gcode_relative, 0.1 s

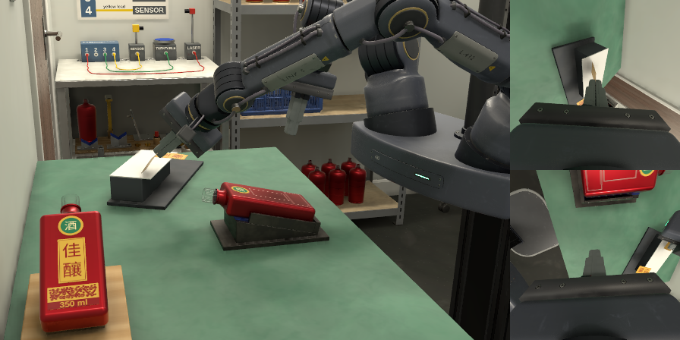R 397 -86 973, 24 -6 -97, 94 -24 24, 0. L 628 -187 932, 34 -69 -64, 51 -44 74, 0. Base. Camera 1059 929 1291, -47 -82 -32, -87 49 2

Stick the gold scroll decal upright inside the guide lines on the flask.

T1 G91 G1 X0.0 Y0.0 Z0.0 A0.0 B0.0 C0.0 S0.4
T2 G91 G1 X-2.1 Y2.7 Z8.5
